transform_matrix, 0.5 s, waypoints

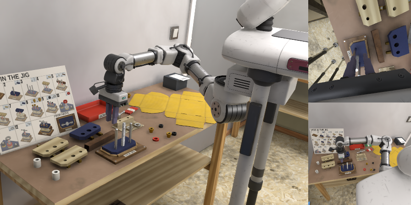R 639 173 975, 1 2 -100, 99 -17 0, 21. Base. Camera -76 1175 1547, 44 -82 -37, -86 -50 9
matrix: 0.166 0.986 0.005 0.639 0.986 -0.166 0.018 0.173 0.019 0.002 -1.000 0.975; gripper: 0.021
base: 0.000 0.000 0.000

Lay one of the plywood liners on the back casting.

matrix: 0.068 0.998 0.018 0.701 0.930 -0.070 0.361 0.241 0.361 -0.008 -0.932 0.928; gripper: 0.085
